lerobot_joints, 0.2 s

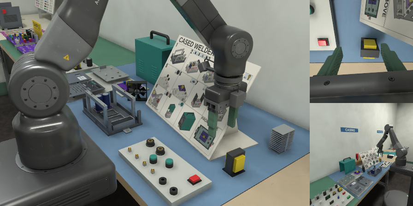R joints 15 39 100 0 41 70, 461 -170 929, 0 1 -100, 100 8 0, 68. Torso joints 511. Base. Camera -75 -642 1339, 51 74 -44, 83 -56 0
{"j1.pos": 14.6, "j2.pos": 39.0, "j3.pos": 99.7, "j4.pos": 0.5, "j5.pos": 41.5, "j6.pos": 70.3, "grip.pos": 62, "t1.pos": 511.2, "forward.pos": 0.0, "left.pos": 0.0, "turn_left.pos": 0.0}

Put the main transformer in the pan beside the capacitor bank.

{"j1.pos": 18.0, "j2.pos": 42.9, "j3.pos": 95.2, "j4.pos": 0.3, "j5.pos": 41.8, "j6.pos": 73.5, "grip.pos": 62, "t1.pos": 511.2, "forward.pos": -0.1, "left.pos": 0.2, "turn_left.pos": 0.0}
